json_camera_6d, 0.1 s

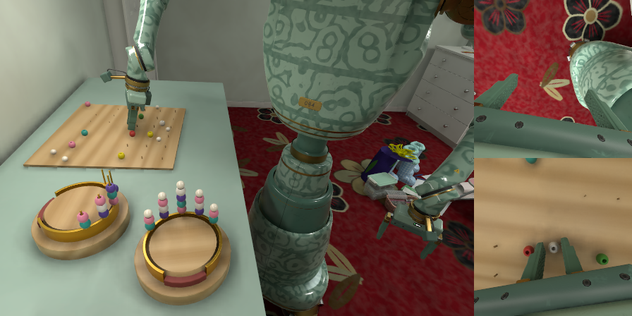R -340 -110 862, -32 82 47, -37 -56 74, 27. L 489 256 798, -7 81 58, -85 -36 40, 110. Base. Camera 1282, 8 -81 -57
{"right": {"position": [-0.340, -0.110, 0.862], "rotation": [-0.873, -0.060, -0.484, -0.370, -0.564, 0.738], "gripper": 0.027}, "left": {"position": [0.489, 0.256, 0.798], "rotation": [-0.526, 0.459, -0.716, -0.847, -0.355, 0.395], "gripper": 0.110}, "base": [0.000, 0.000, 0.000]}

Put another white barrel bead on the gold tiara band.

{"right": {"position": [-0.341, -0.105, 0.865], "rotation": [-0.872, -0.062, -0.485, -0.370, -0.565, 0.738], "gripper": 0.027}, "left": {"position": [0.489, 0.256, 0.798], "rotation": [-0.526, 0.459, -0.716, -0.847, -0.355, 0.395], "gripper": 0.110}, "base": [0.000, 0.000, 0.000]}
